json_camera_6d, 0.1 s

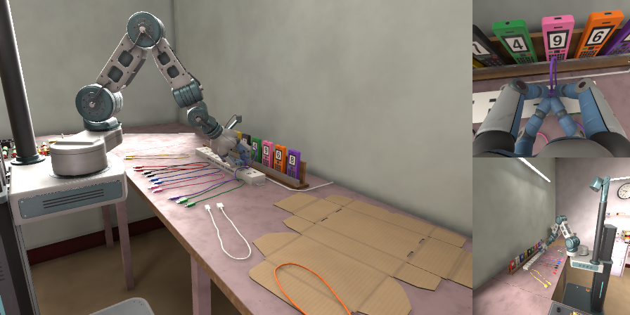R 22 15 1163, 57 62 54, -15 72 -67, 6, tips 0 -18 155, 20 0 156, 0 8 151, -8 0 151. Base. Camera 416, 1 -95 -30
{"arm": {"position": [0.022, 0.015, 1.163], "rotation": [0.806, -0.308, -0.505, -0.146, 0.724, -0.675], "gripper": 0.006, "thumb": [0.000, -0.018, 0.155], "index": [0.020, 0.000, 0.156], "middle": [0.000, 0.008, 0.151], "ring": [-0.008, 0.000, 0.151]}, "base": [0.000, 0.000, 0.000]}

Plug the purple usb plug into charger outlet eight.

{"arm": {"position": [0.028, 0.018, 1.154], "rotation": [0.810, -0.310, -0.498, -0.138, 0.724, -0.676], "gripper": 0.000, "thumb": [0.000, 0.003, 0.143], "index": [-0.018, 0.002, 0.128], "middle": [0.000, -0.015, 0.133], "ring": [0.015, 0.000, 0.132]}, "base": [0.000, 0.000, 0.000]}
